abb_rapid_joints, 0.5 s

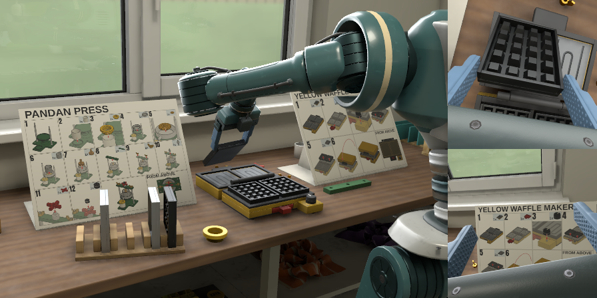R joints 19 76 -23 136 13 -26 -123, 488 -221 393, 89 44 -7, 45 -88 13, 110. L joints 60 57 -69 98 52 -70 -118, 553 329 155, 45 9 -89, 32 -95 7, 92. Torso joints 471. Base. Camera -841 688 563, 93 -23 -29, -23 -97 3
T_ROB_R: MoveAbsJ [19.0,76.0,-22.7,135.5,13.5,-25.9,-123.0], vmax, fine, tool0;
T_ROB_R: g_MoveTo 110.0;
T_ROB_L: MoveAbsJ [59.9,57.4,-69.1,98.1,51.9,-70.0,-118.0], vmax, fine, tool0;
T_ROB_L: g_MoveTo 91.6;
Set_torso [470.9];
Set_base [0.0,0.0,0.0];

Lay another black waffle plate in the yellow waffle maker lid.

T_ROB_R: MoveAbsJ [18.9,76.1,-22.6,135.5,13.4,-25.8,-122.9], vmax, fine, tool0;
T_ROB_L: MoveAbsJ [59.1,57.2,-69.3,96.6,51.1,-67.5,-118.4], vmax, fine, tool0;
T_ROB_L: g_MoveTo 81.7;
Set_base [-0.1,-0.1,0.0];
